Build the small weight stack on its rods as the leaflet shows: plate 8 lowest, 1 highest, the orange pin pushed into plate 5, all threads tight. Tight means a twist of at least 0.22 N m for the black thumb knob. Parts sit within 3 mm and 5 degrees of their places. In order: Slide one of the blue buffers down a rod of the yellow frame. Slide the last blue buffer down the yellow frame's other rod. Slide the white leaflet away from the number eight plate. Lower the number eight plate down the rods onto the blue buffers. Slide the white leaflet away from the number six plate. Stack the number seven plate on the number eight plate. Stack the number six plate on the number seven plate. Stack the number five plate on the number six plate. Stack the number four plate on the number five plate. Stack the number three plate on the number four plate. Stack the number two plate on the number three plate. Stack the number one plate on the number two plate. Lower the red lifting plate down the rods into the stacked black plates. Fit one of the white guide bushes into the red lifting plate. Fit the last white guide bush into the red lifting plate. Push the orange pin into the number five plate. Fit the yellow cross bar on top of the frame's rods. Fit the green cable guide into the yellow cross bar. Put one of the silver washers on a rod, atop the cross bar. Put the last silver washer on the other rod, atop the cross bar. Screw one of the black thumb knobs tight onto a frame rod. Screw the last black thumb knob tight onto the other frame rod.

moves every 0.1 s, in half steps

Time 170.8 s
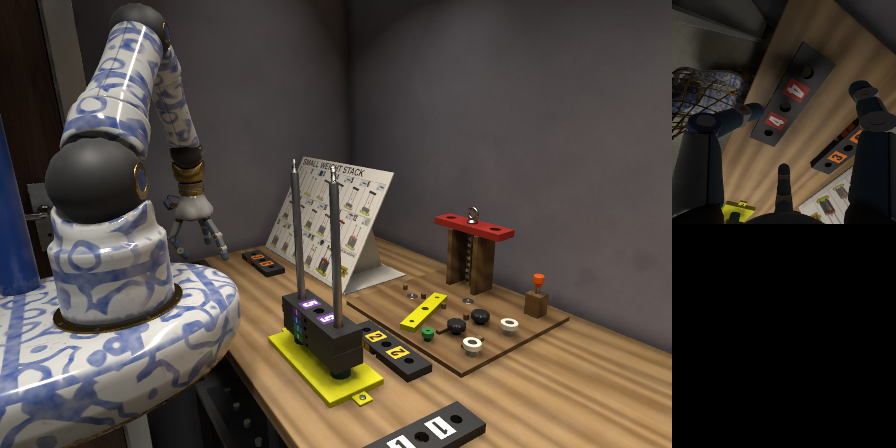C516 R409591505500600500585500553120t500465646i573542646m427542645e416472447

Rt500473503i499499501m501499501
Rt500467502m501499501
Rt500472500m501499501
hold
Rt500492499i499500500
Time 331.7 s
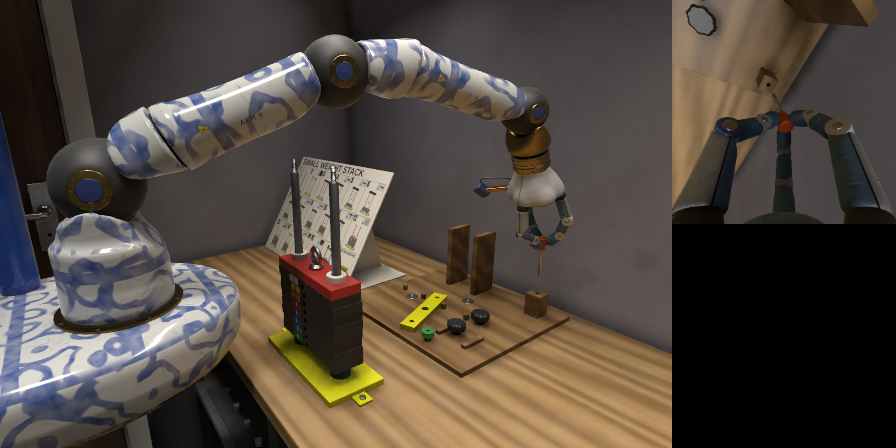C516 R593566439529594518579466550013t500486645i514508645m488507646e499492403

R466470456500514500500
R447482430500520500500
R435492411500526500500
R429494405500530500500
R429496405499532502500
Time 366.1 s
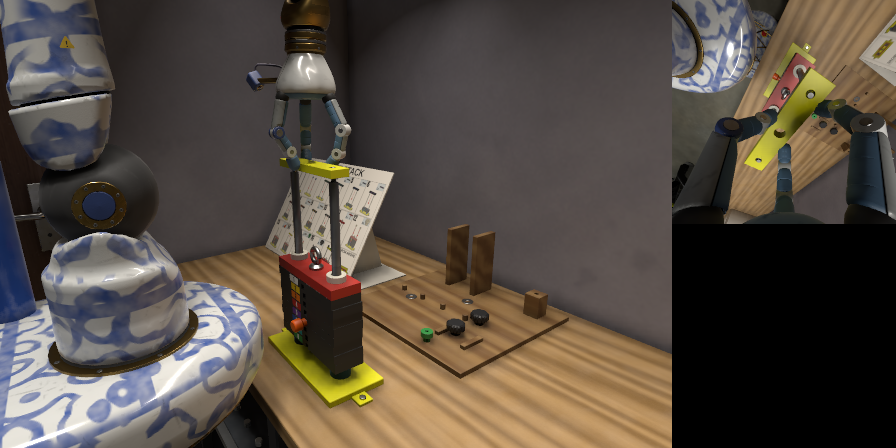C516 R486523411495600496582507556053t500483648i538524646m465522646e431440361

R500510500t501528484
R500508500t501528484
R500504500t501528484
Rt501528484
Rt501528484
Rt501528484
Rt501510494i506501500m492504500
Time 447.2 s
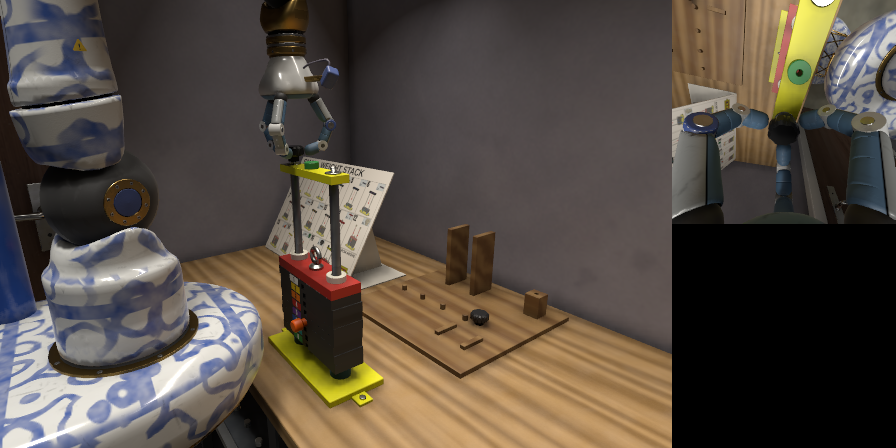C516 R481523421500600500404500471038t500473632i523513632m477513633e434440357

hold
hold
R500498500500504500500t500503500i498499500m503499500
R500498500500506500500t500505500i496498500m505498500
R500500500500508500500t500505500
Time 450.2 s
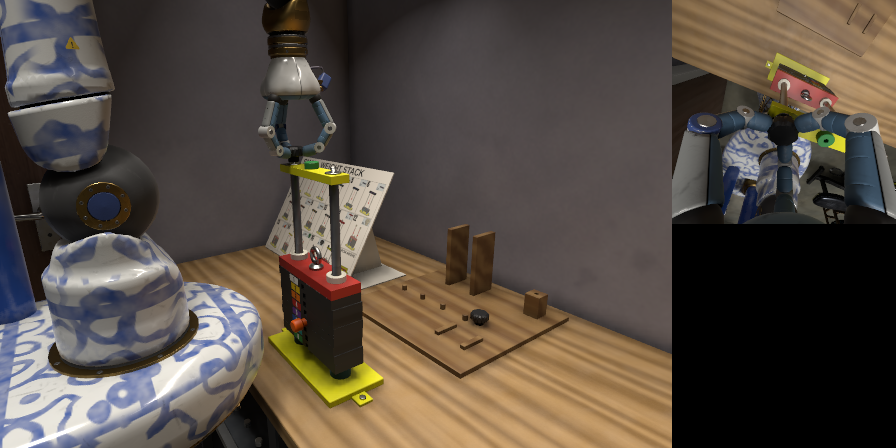C516 R481523420500600500534500406027t500477632i518511631m482511632e430440361

R497498501500614500500
R497498501500606500500
R497498501500566500500
R499498502500524500500
hold
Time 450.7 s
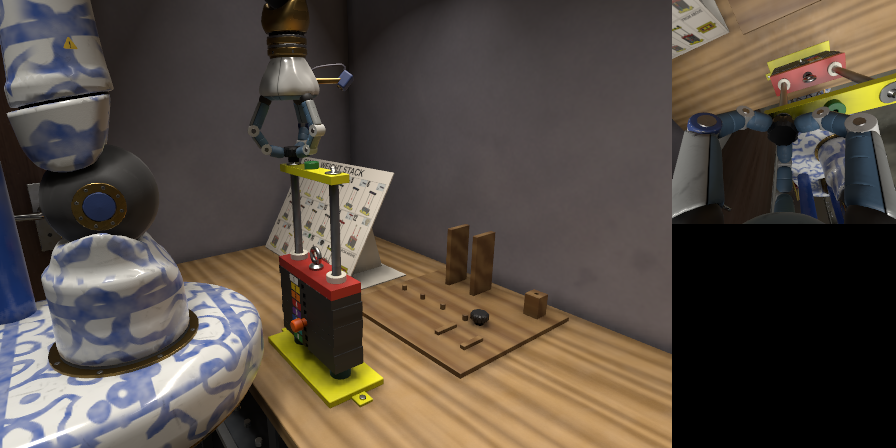C516 R481523420500600500473500404027t500477632i518511631m482511632e429440361

hold
R499498502500494500500t500510494i487492491m513489490
R499498502500488500500t500504498i495497497m505496497
R499498502500478500500t500499500i500500501m500500501
R499498502500464500500t500499500i501500500m499501500
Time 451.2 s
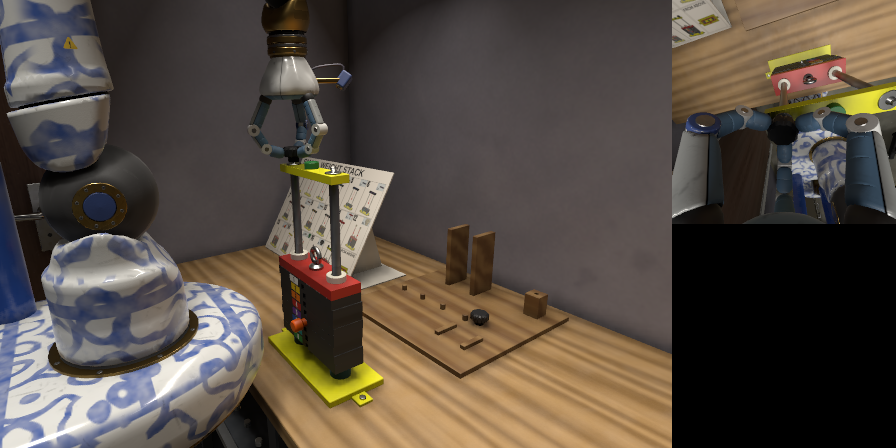C516 R481523420500600500484500401030t500476632i519512632m481512633e429440361

R499500502499442497500t500498500i501500500
R499500502499422497500i502500499m499501499
R500500500500404500500t500498499i502500499m498501499
R500500500500392500500t500499500
R500500500500384500500
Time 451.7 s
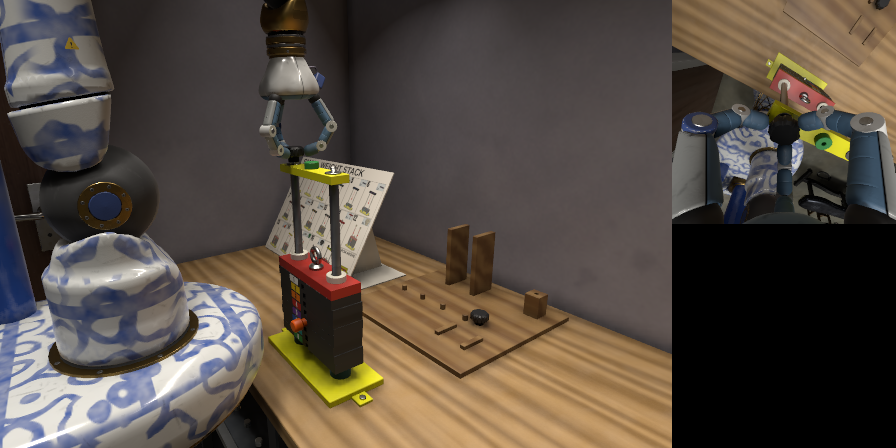C516 R481523420500600500563500422035t500473632i522513631m479513632e430440360

R500500500500384500500
R500500500500384500500
R500498500500382500500
R500498500498382499500
R500500500498382499500
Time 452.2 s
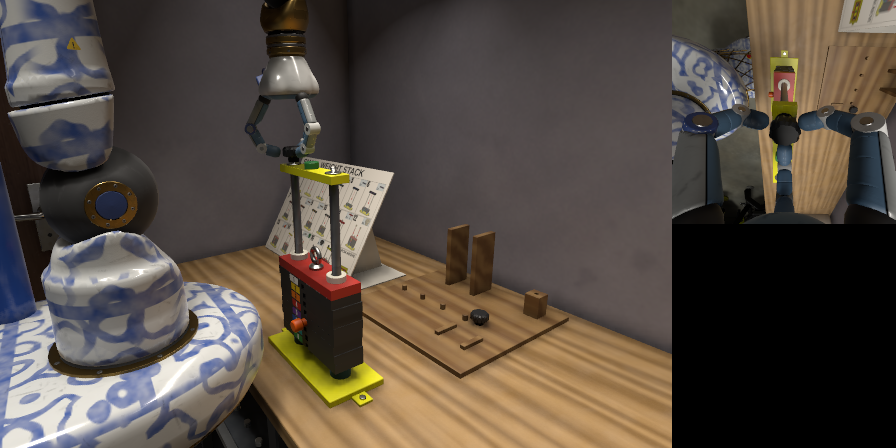C516 R481523420500600500598500520035t500473632i522513631m478513632e431440359

R500500500500382500500
R500500500500384500500
R500500500500384500500
R500500500500384500500i500500501m499500501
R500500500500386500500
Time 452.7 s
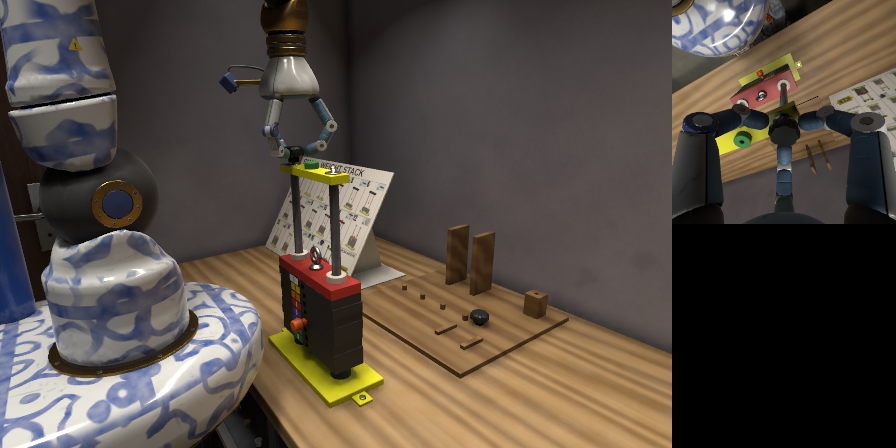C516 R481523420500600500529500596036t500473632i522513632m478513632e432440359

R500500500500384500500
R500500500498384499500i501500500
R500500500499384497500
R500500500501382498500i501501500m499500500
R501498498500382500500t500500501
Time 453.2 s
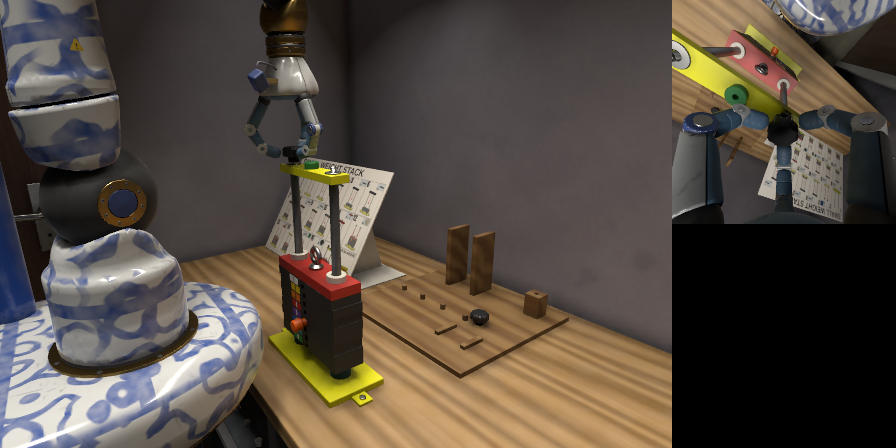C516 R481523420500600500429500570037t500473632i523513632m477513632e433440358

R501498498500384500500
R500500500500384500500
R500500500498384499500
R500500500499390497500
R500500500501432498500
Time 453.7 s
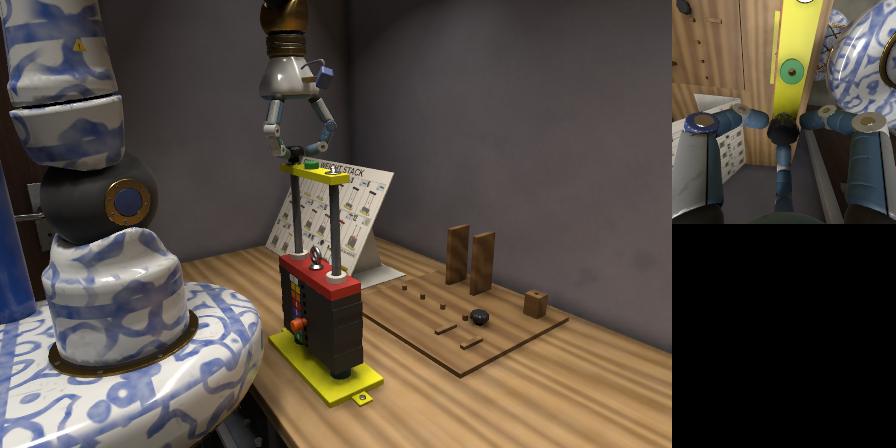C516 R481523420500600500403500476037t500473633i523514632m477513633e434440357

R500500500500474500500
hold
hold
R498498499500504500500t500503500i498499501m502499500
R498498499500506500500t500505500i497497501m504498500
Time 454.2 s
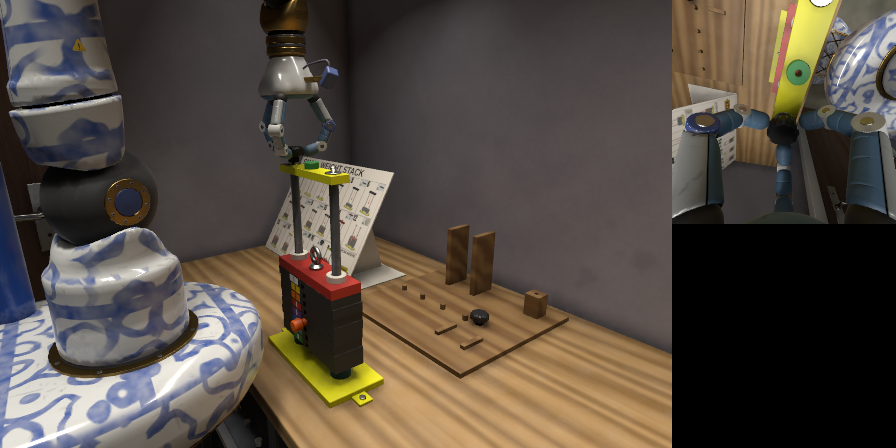C516 R481523420500600500404500473035t500475633i522513633m477513633e434440357

R500500500500508500500t500505500i496497500m504498500
R500500500500514500500t500499500i496497500m504498500
R500500500500532500500t500499499i499500500m501500500
R500500500502550501500t500505496i492496495m507495495
R500500500502570501500t500512493i485492489m514491490
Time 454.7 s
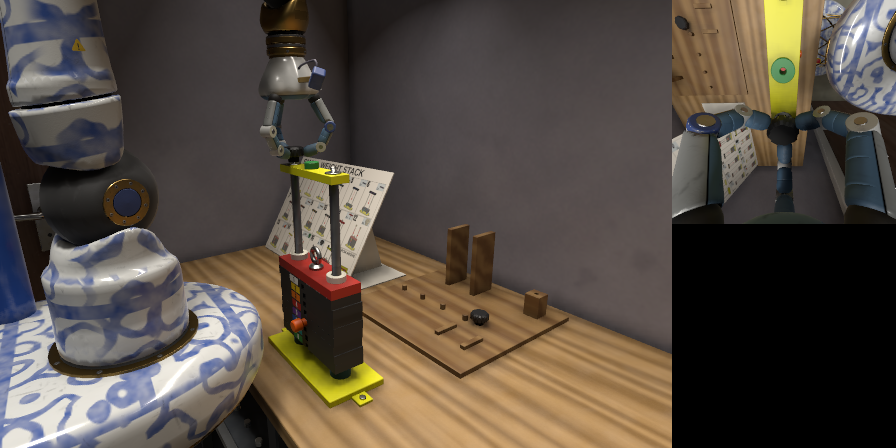C516 R481523420500600500400500496030t500476632i520511633m481512632e434440357

R501500498500588500500t500516491i480489485m518488486
R500498500500600500500
R500498500500608500500t500514492i482490487
R501498498500612500500m517488487
R501498498501614503500
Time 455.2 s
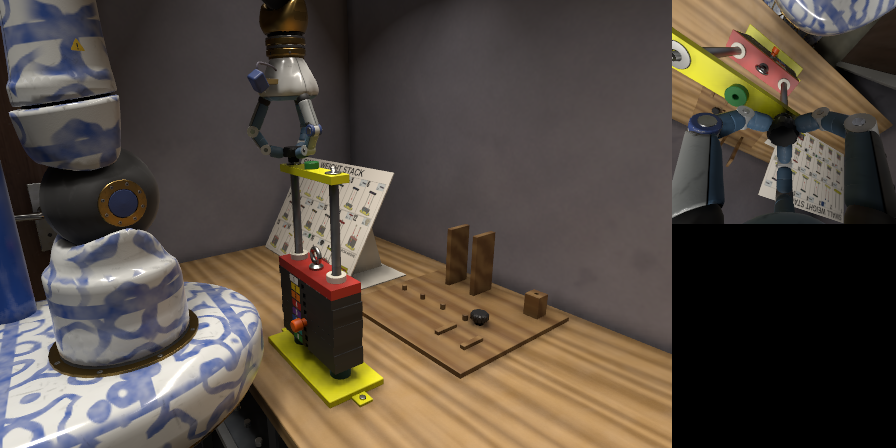C516 R481523421501600500445500584027t500478632i518511631m481511631e433440358

R501498498501614503500
R501498498500612500500
R499498497500614500500
R499498497502614501500
R499498497502614501500
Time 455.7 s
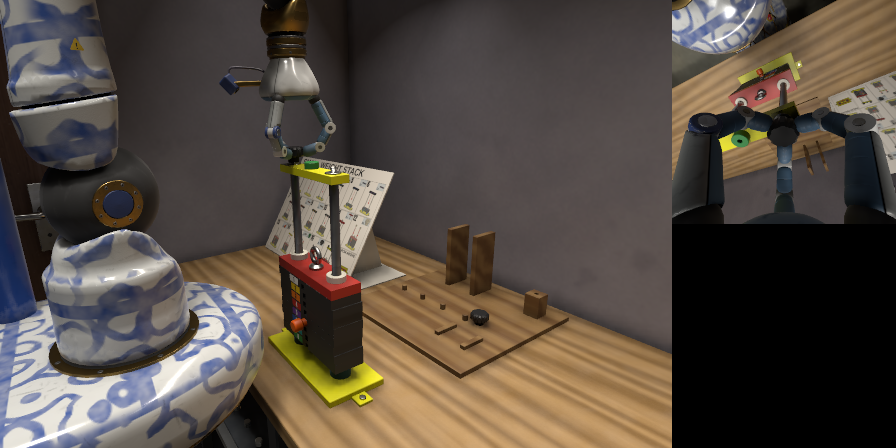C516 R481523421500600500545500589027t500478631i518511632m482512631e432440359

R499498497500614500500
R499498497500614500500t500513493i483488487m517487487
R499498497502612501500
R499498497502612501500
R497498498502612501500
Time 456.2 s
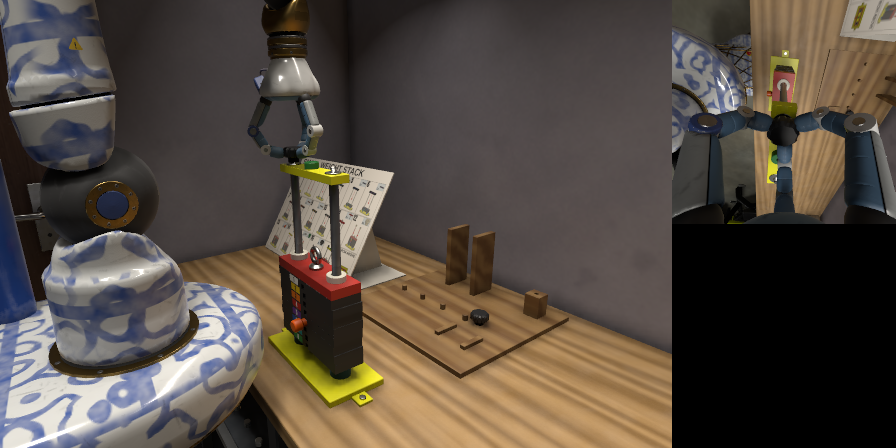C516 R481523421500600500600500505027t500478632i518511632m482512631e431440360

R497498498500614500500
R497498498500614500500
R497498498500614500500
R498498499500614500500
R497498501500614500500
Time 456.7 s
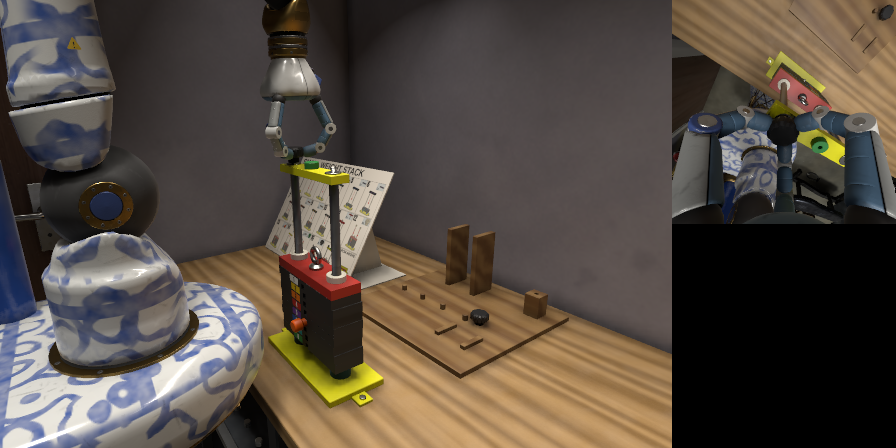C516 R481523420500600500553500415027t500477632i518510632m482511631e430440360

R497498501501614498500
R497498501501612498500m516486487
R497498501500606500500
R497498501500568500500
hold
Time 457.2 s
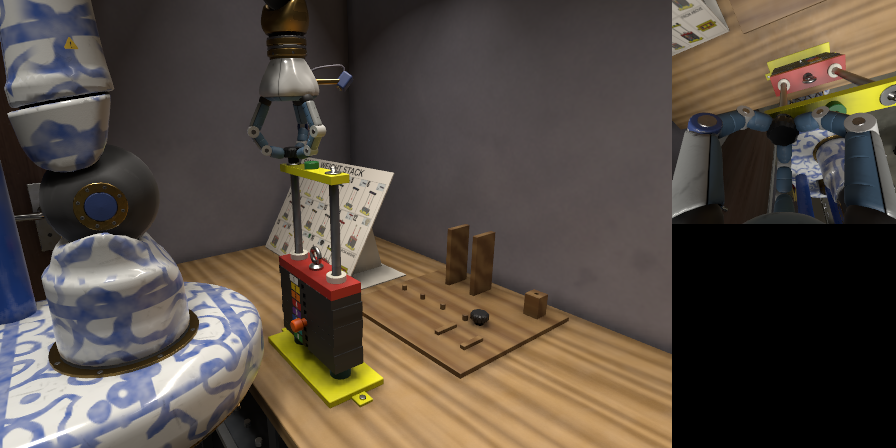C516 R481523420500600500474500403027t500477632i518510632m482511631e429440361

hold
hold
R499498502500496500500t500507496i490494494m509492494
R499498502500490500500t500499500i499500500m501500500
R499498502500478500500i501500500m499500500
R499498502500462500500t500499500i501500500m499501500
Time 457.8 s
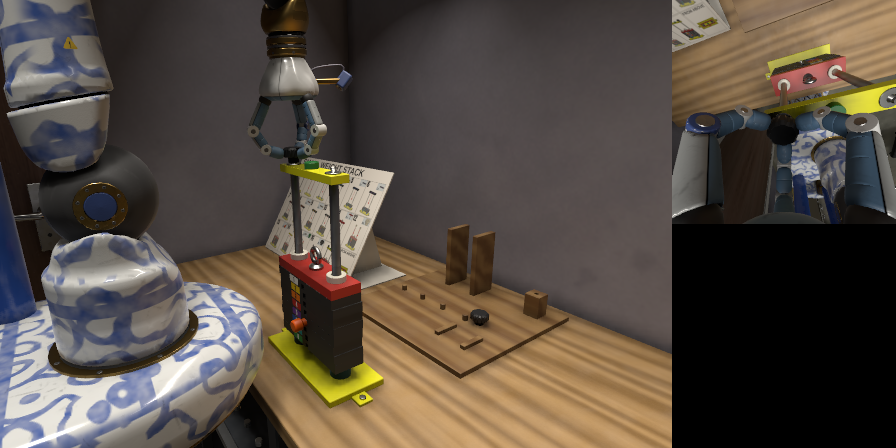C516 R481523420500600500481500402030t500475632i519512633m481512632e429440361

R499500502500442500500t500498499i501500499m499501499
R500500500500422500500t500497499i502500499m498501499
R500500500500404500500t500498500
R500500500500390500500m499501500
R500500500501386498500
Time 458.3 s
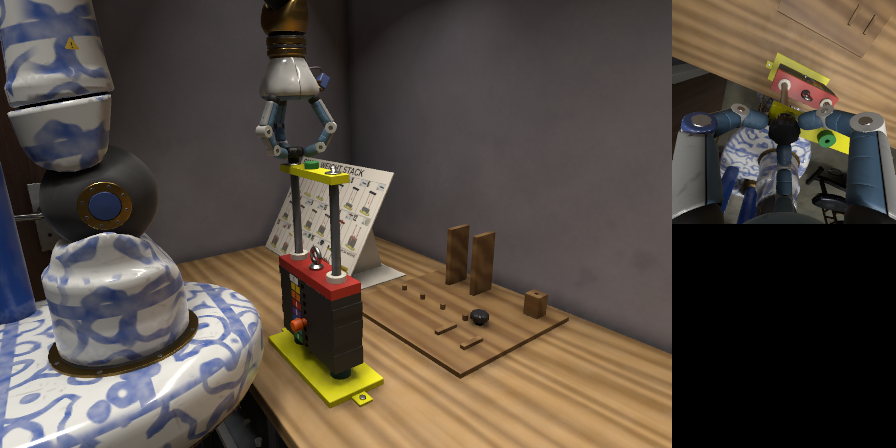C516 R481523420500600500555500416036t500473632i522513632m478513631e430440360

R500500500501384498500
R500500500498384499500t500501500
R500500500498384499500
R500498500500384500500
R500498500500384500500i501500500m499500500
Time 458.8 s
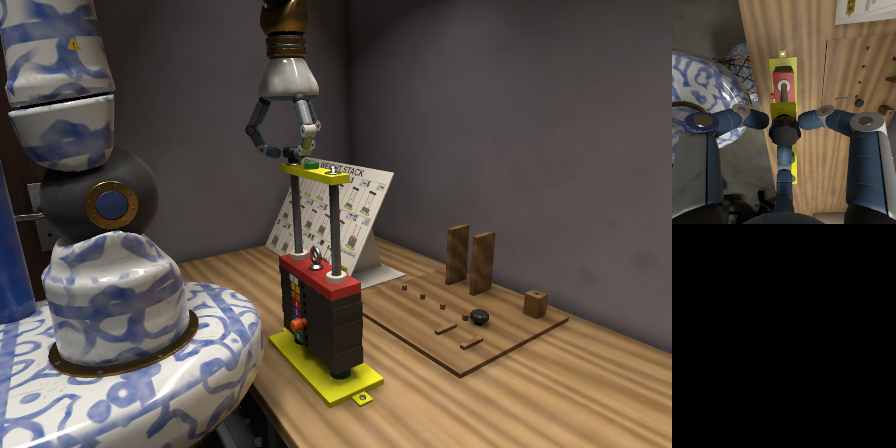C516 R481523420500600500600500508035t500473632i522512632m479513631e431440359

R500500500500382500500i501501500m499500501
R500500500500382500500
R501500498498384499500m499500501
R500500500498384499500
R500500500500384500500
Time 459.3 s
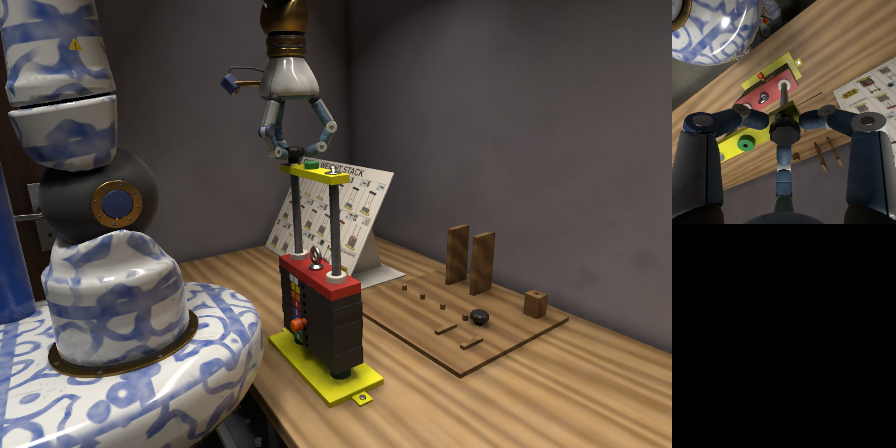C516 R481523420500600500539500592037t500473632i523513632m477513632e432440359

R500500500500382500500
R500500500500382500500
R500500500500382500500
R500500500501384498500
R500498500501384498500
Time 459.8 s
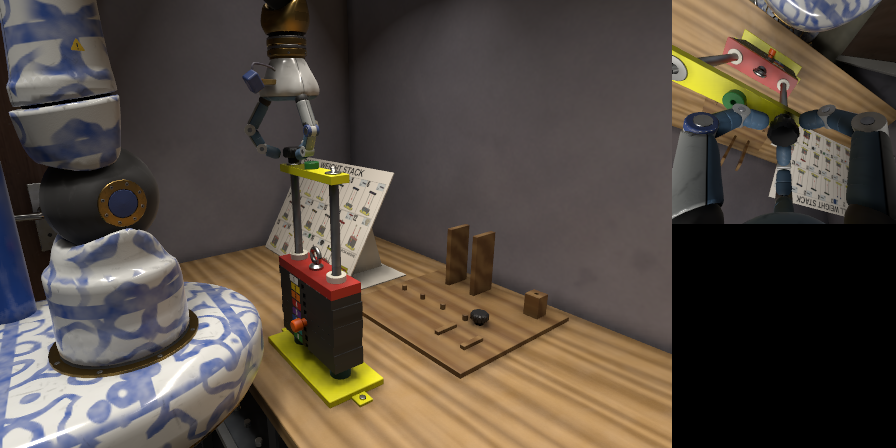C516 R481523420500600500436500577037t500474632i523513632m477513632e433440358

R500498500498384499500
R500500500498384499500
R500500500500384500500
R500500500500390500500
R500500500501430498500
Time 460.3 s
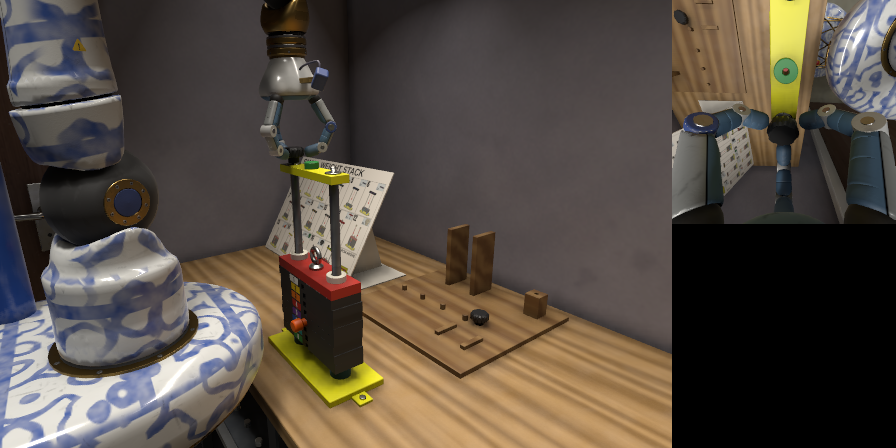C516 R481523420500600500402500482037t500474632i523513632m477513632e434440357

R500500500
R501498498500496500500
hold
R500500500
Rt500503500i498499500m502499500
